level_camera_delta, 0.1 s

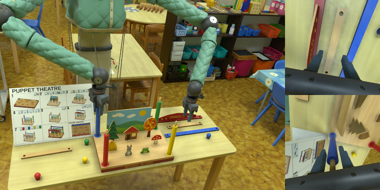R -142 808 1096, -1 100 0, 69 1 -72, 34. L 387 935 1295, -1 100 0, 31 0 -95, 50. Camera 1006, 6 53 85, 99 -11 0

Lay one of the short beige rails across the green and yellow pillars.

R500499500501444500500 L500500500
